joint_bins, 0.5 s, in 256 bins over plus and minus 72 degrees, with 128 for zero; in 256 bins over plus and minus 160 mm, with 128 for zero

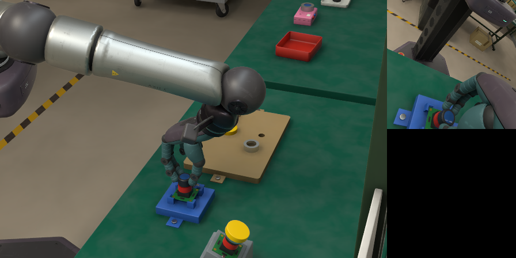R joints 58 76 60 52 -43 109 -152, 479 -301 868, 0 0 -100, -77 64 0, 18, tips 15 28 124, 24 61 126, 6 62 125, -10 40 61, -20 39 54. Torso joints 657. Camera 471 -1248 1577, 2 84 -54, 100 -5 -3

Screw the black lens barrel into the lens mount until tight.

153 123 131 149 157 85 198 8 128 132 127 128 126 128 128 126 128 128 129 126 127 129 126 128
